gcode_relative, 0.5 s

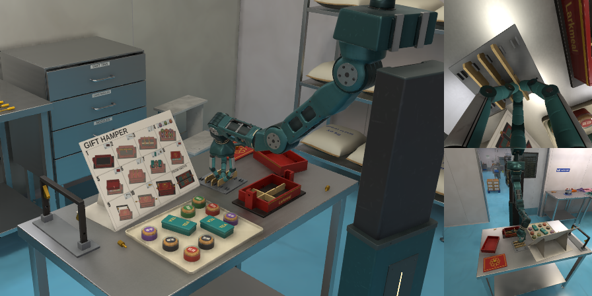R 590 80 38, -6 -2 -100, -78 63 3, 0, tips 0 -6 151, 10 6 152, -5 3 151. Base. Camera -916 1077 936, 77 -50 -40, -53 -84 4

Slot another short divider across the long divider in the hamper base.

G91 G1 X-2.5 Y-5.6 Z29.1 A3.3 B-11.6 C-19.7 S29.4
